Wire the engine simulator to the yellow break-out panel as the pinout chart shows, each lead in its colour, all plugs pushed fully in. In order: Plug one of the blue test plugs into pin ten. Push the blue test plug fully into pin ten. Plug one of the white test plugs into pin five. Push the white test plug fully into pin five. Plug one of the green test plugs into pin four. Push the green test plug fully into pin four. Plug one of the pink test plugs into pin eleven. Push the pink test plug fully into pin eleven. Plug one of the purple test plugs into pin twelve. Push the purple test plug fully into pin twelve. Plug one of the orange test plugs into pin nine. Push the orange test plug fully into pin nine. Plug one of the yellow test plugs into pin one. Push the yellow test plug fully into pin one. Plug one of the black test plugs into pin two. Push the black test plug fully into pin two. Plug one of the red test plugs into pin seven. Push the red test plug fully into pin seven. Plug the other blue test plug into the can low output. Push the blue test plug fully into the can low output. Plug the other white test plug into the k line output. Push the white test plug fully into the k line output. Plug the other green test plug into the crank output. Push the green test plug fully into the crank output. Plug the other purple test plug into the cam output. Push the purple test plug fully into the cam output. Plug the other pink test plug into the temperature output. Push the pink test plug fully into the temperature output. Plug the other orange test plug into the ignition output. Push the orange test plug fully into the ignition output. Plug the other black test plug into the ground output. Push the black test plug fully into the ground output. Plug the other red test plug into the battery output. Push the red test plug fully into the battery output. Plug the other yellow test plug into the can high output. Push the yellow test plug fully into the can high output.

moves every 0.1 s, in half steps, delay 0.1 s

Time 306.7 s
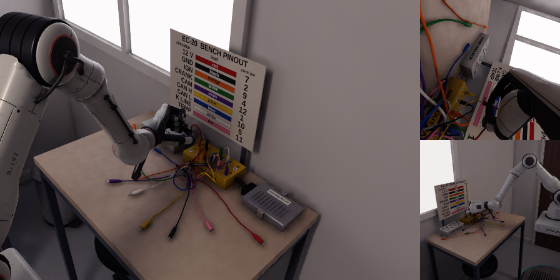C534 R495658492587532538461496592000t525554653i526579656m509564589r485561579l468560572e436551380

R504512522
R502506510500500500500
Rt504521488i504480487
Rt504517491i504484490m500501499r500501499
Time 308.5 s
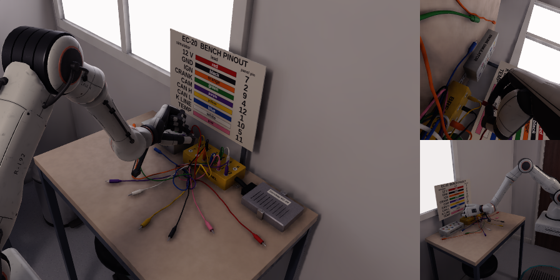C534 R496665498590529533465501594000t526553654i526578656m509565588r486562578l468560571e436559387

R499526496
R499516496
R499510496
R500504498
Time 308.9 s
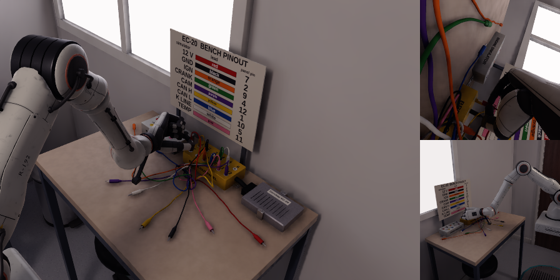C534 R496670498590527533465501594000t526553654i526578656m509565588r486562578l468560571e436562389

R500506498
R500506498
R502506498
R502506498
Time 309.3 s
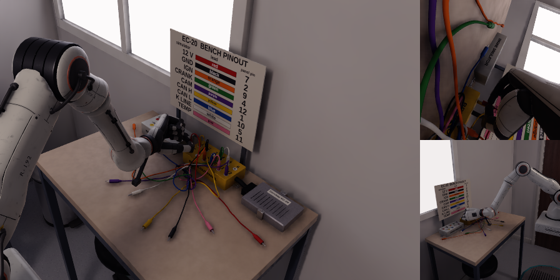C534 R496672498590528533465501594000t526553654i526578656m509565588r486562578l468560571e436563390

R504506497
R500504498
R498504498t502513494i502489494m500499501r500499501l501500501
R497506496t502515492i502486492
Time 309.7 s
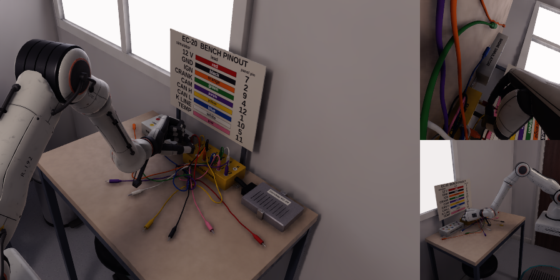C534 R496673498590527533465501594000t525553654i526579656m509565588r486562578l468560571e436564391

R499506494t503518490i503484490
R501506494t504520489i504482489
R503506493t504523487i504479487
R501506496t504524486i504478486
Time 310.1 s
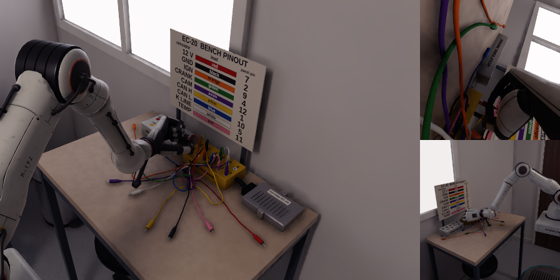C534 R496673498590527533465501594000t525554654i526579656m509564589r486561579l468560572e436565391

Ri505478486
R499502496t504523486
hold
hold
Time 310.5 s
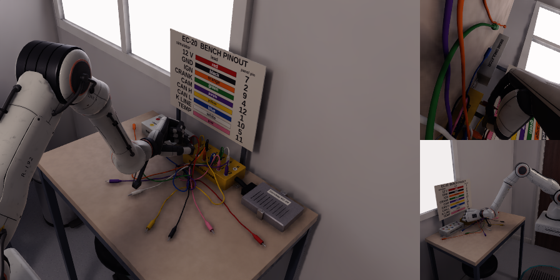C534 R496674498590527533465501594000t525554654i526579656m509564589r486561579l468560572e436565391

hold
hold
hold
hold
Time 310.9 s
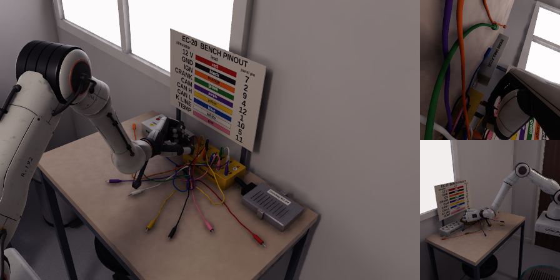C534 R496674498590527533465501594000t525554654i526579656m509564589r486561579l468560572e437565391

hold
hold
R502498498t504518490i504483490
R502496500t501506497i501494497
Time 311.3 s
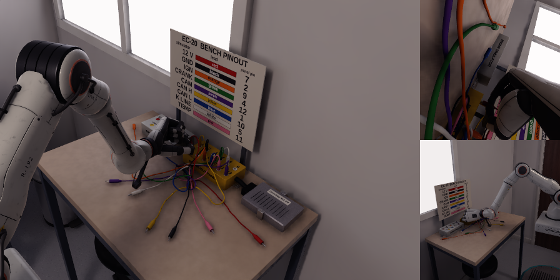C534 R496674498590528533465501594000t525554654i526579656m509564589r486561579l468560572e437565391

R500496500502500500500t500499500i500501500
R502496498500500502500t500499500
R504486497496500513500t500498500i500502500
R508476498494500523500t500497500i500502500
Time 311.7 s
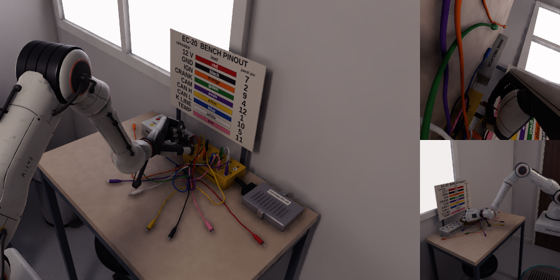C534 R496674498590529533465501594000t525552654i526580656m509564589r486561579l468560572e437563390

R508474500492502530500i500503500
R506480499492502530500t500498500
R504486497496500519500i500502500m500499506r500497504l501498504
Rm500499508r500496505
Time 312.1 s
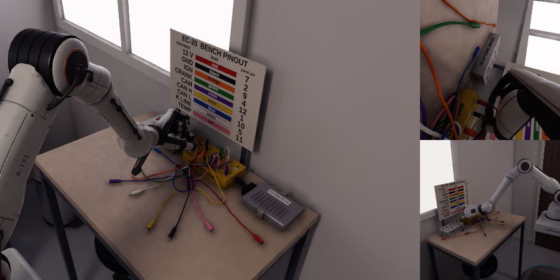C534 R497671499582548530466500594002t525550654i526583656m509564589r486561580l468559572e438556384

Rm500500508r500498508l501497508
R500500498500500502500t500503501i500497500m500499511r500499511l501498509
Rt500505500i500495500
R500498498500500500500t500505500i500495500
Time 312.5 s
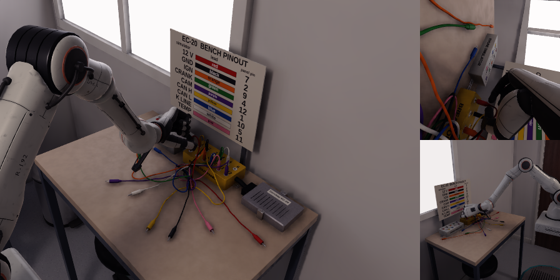C534 R497671499581550530466500594002t525550654i526583657m509562600r486557590l469556581e438556384

Rt499504500i500495500
Rt500503500i501495500
Rt500503498i501495497r500500499
Rt502514493i503486492m500500497r500501496l501500497
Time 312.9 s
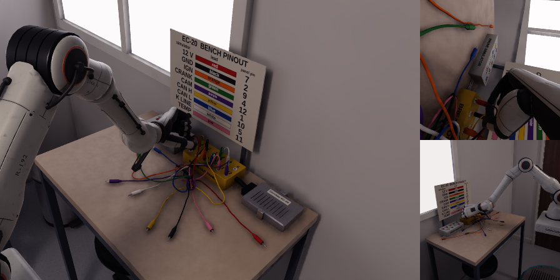C534 R497671499581550530466500594000t524554655i526578658m509561605r486557594l470556584e438556384

Rt503523487i504478485m500499495r500500496
Rt504526485i505476484r500500496l501501496
Rm500500495r500500496l501501496
Ri505475484m500500495r500500496
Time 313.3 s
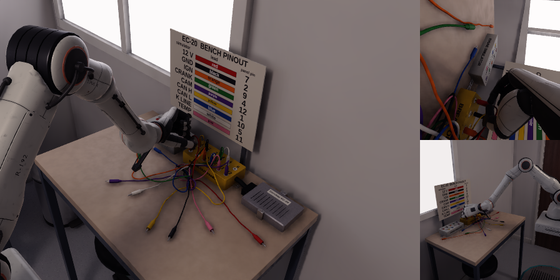C534 R497671499581550530466500594000t524556654i527576656m509561600r486557589l470556580e438556384

Rm500500496r500501496l500501497
Rm500500496r500501496l500501497
R499498496m500500496r500501496l500501497
R497502494m500500496r500501496l500501497
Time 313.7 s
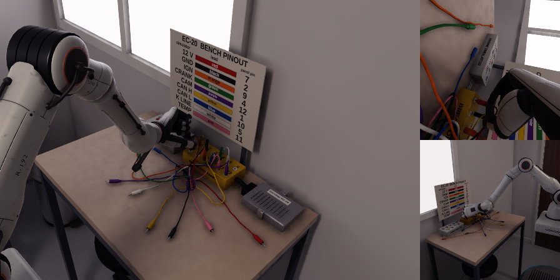C534 R497671499581550530466500594000t524556655i526576656m509561594r486558584l470558576e438556384

R497510494m500501497l500501497
R497522494m500502498r499502498l500501498
R497532493
R496542491m500502498r499502499
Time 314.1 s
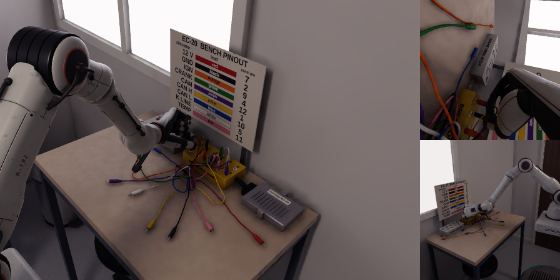C534 R497671499582549530465499594000t523556654i526576656m509562590r486559580l469559573e438557385

R498548488
R498546488
R498550488
R498550488
